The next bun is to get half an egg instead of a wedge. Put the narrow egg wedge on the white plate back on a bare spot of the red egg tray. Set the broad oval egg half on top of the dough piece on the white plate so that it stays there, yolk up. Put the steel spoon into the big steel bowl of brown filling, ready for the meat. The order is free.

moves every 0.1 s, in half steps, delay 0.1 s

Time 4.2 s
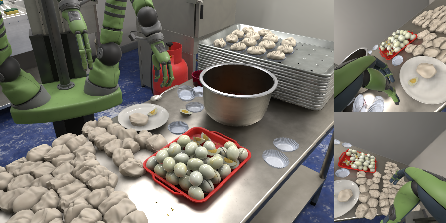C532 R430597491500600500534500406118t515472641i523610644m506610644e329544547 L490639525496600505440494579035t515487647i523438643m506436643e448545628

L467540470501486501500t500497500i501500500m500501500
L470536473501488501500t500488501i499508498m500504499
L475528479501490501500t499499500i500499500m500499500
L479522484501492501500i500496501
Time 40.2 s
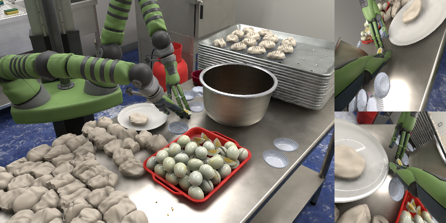C532 R497665478514592464557522579031t562622585i527662612m504674619e390612510 L509666549525593527474480594031t563378585i527338612m504326619e457546623

hold
hold
hold
hold
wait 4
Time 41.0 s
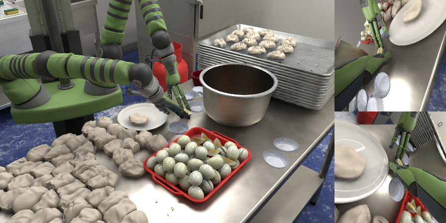C532 R497665478514592464557522579031t562622585i527662612m504674619e390611510 L509666549525593527474479594031t563378585i527338612m504326619e457546623

hold
R498498504 L496498498
R498498507 L496498496
R498498510 L496498493
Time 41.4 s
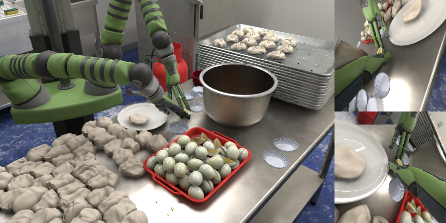C532 R497665478514592464557522579031t562622585i527662612m504674619e390611510 L509666549525593527474479594031t563378585i527338612m504326619e457546623

R497498508 L499496493
R495498507 L499498493
R495496507 L499498496
L499496499
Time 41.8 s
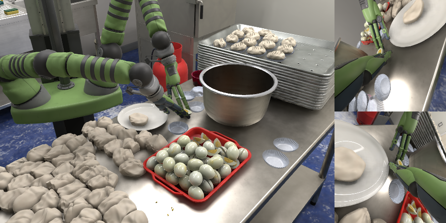C532 R497665479514592464557522579031t562622585i527662613m504674619e389610510 L509666547525593527474479594031t563378585i527338612m504326619e458547622

R497492503 L499492501
R497488500500498500500 L497486500
R499480501 L497480500
R497476503 L497474500
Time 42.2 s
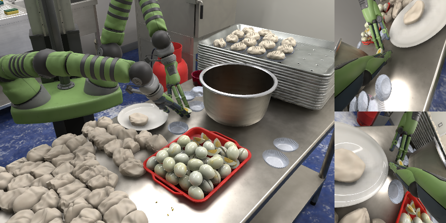C532 R497664479514592464557522579031t562622585i527662613m504674619e389610510 L509665547525593527474479594031t563378585i527338612m504326619e457546622

R497470503 L499472501
R497470503 L499472501
R497476503 L499476501
L497484500
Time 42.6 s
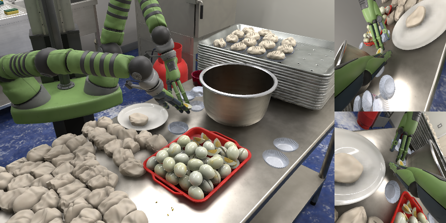C532 R497659480514592464557522579031t562622585i527662613m504674619e391609512 L509660547525593527474479594031t563378585i527338612m504326619e455546625

R496492501
hold
hold
hold
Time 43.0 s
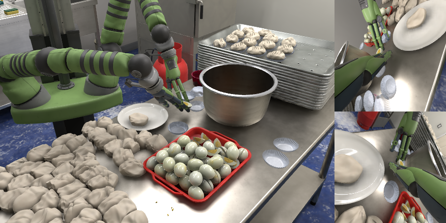C532 R497658480514592464557522579031t562622585i527662613m504674619e391609512 L509659547525593527474479594031t563378585i527338612m504326619e455546626

hold
hold
hold
hold
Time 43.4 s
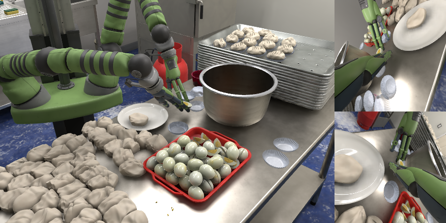C532 R497658480514592464557522579031t562622585i527662613m504674619e391609512 L509659547525593527474479594031t563378585i527338612m504326619e455546626

R492494500500502500500 L493492501
R483488499 L489486500499502499500
R472478499500504500500 L482478498499504499500
R462472497499506499500 L476474495499506499500
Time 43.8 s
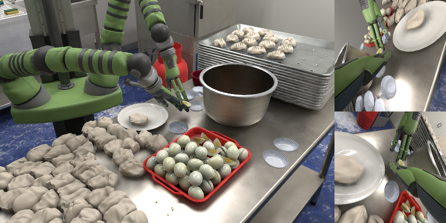C532 R496657480514592464557522579031t562622585i527662613m504674619e389607511 L508658547526593527474480594031t563378585i527338612m504326619e454546627

R452474498500508500500 L469474493500508500500
R441478495500512500500 L464478490500510500500
R431486496500514500500 L458486490500512500500
R422492496500514500500 L455492487500514500500
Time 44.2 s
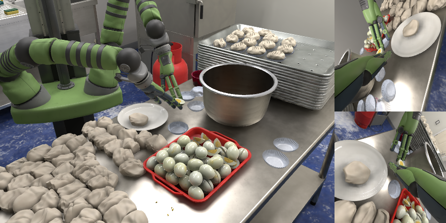C532 R487653479511592463562522575031t562622585i527662613m504674619e379597506 L503654545527593525479480596031t563378585i527338612m504326619e452546630

R419496498501514499500 L452496487500516500500
R419496498501516499500e417450478 L454496485500516500500
R419496498500516500500e421452486 L454498485500516500500
R419496498501516501500e425454493 L453498484500516500500
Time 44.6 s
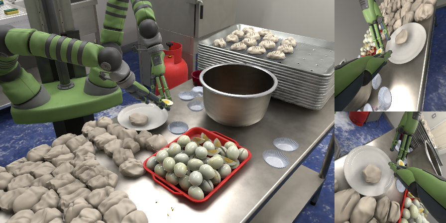C532 R472653478508592462570522568031t562622585i527662613m504674619e362585501 L495653542530593523489480597031t563378585i527338612m504326619e451546632

R419496498501514501500 L453498484500516500500
R419496498501516501500 L453496484500516500500
R422496498500516500500 L453496484500514500500
R424496500500516500500 L455496484500514500500
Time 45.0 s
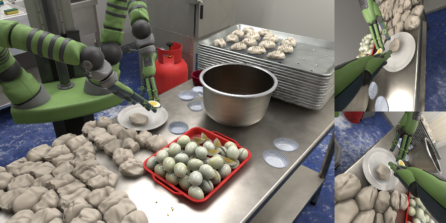C532 R457652477504592461576522561031t562622585i527662613m504674619e349576501 L486653539532593520499480598031t563378585i527338612m504326619e451546632

R429496500501514499500 L458498484500514500500
R438498500501512499500 L462498486500512500500
R450502499500508500500 L471502489499510501500
R465506500500506500500 L478506493499508501500
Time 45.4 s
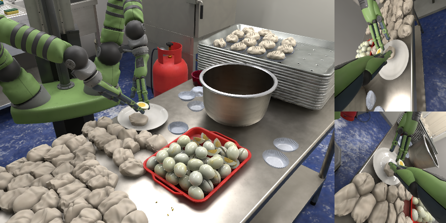C532 R443652477501592461582522554031t562622585i527662613m504674619e336568504 L478653536534593517508479598031t563378585i527338612m504326619e451546631

R479512501500504500500 L486512497
R487516501 L490518498500502500500
R493520501 L494520500
R497520500 L499520501
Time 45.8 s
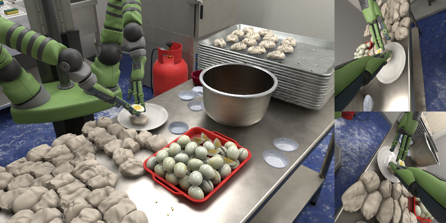C532 R441655477500592461583522552031t562622585i527662613m504674619e334567504 L477656535534593516510480597031t563378585i527338612m504326619e452546630

R496514498 L501512504
R494506497 L504506507
R493502493 L504502510
R493500493 L504500510
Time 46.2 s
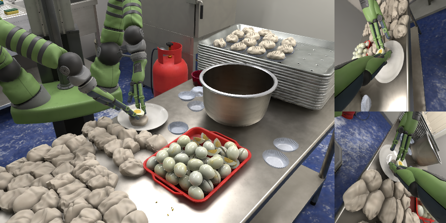C532 R440657476500592461582522552031t562622585i527662612m504674619e334568503 L477658536534593516510480597031t563378585i527338612m504326619e453546628

R492498491 L502498511
R492494491 L504496513
R489490488497500503500 L505490514503500497500
R491486487496500504500 L507486513506500497500
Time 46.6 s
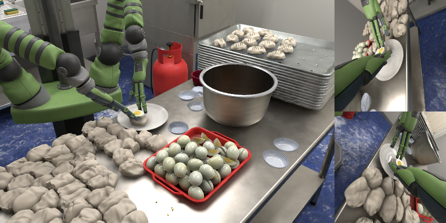C532 R439657474500592461582522552031t562622585i527662612m504674619e333568503 L478658538534593516510479597031t563378585i527338612m504326619e452546631

R493488493496500504500 L504488510506500497500
hold
hold
hold
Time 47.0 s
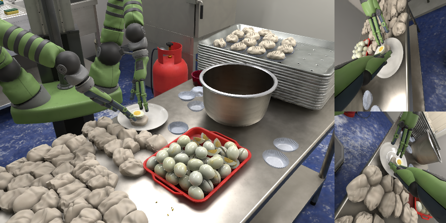C532 R438656473498591459582525552031t562622585i527662612m504674619e333567504 L479656539535592519510477597031t563378585i527338612m504326619e451546631

R495484494494500503500 L503482506504502496500
R491466487488500505500 L508464512510502493500
R487442480483500511500 L513438520516502488500
R483426475480498513500 L516422526522502485500
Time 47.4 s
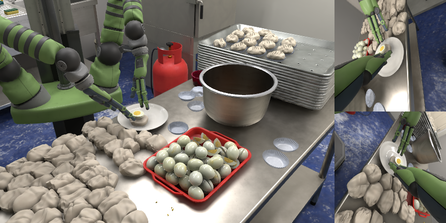C532 R437651470495589454581530550031t562622585i527662612m504674619e334565506 L481651541539589523510471595031t563378585i527338612m504326619e450547634

R480414469481498512500 L520412533520500487500
R475410464486500508500 L521410538516500491500
R472410458 L524412543
R471414456 L524414546
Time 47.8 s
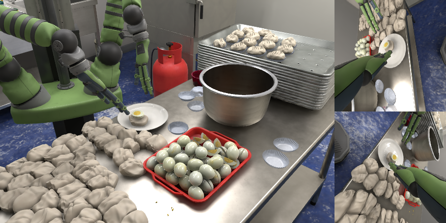C532 R433636464491584446579539548031t562622585i527662612m504674619e333562510 L485636547544584532508461592031t563378585i527338612m504326619e448547639

R471420456 L525418545
R472426461 L522426542
R478442471 L519442532
R484458480 L512458525
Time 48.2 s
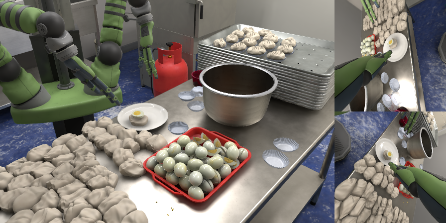C532 R428621456491584446579539547031t562622585i527662612m504674619e329561511 L490621556544584532508461592031t563378585i527338612m504326619e443551651

R490478490 L507478513
hold
hold
hold
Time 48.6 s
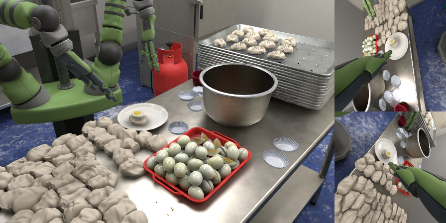C532 R427618454490584446579540547031t562622585i527662612m504674619e329561510 L491618557544584532508461592031t563378585i527338612m504326619e443551652

hold
hold
hold
hold
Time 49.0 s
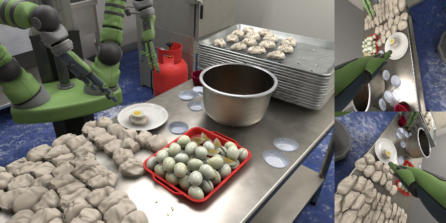C532 R427618454490584446579540547031t562622585i527662612m504674619e329561511 L491618557544584532508461592031t563378585i527338612m504326619e443551652

hold
hold
hold
hold
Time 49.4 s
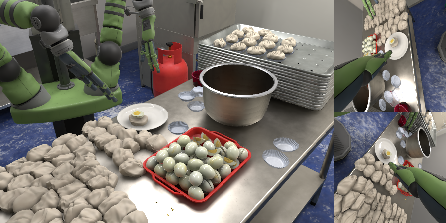C532 R427618454490584446579540547031t562622585i527662612m504674619e329561511 L491618557544584532508461592031t563378585i527338612m504326619e443551652

done
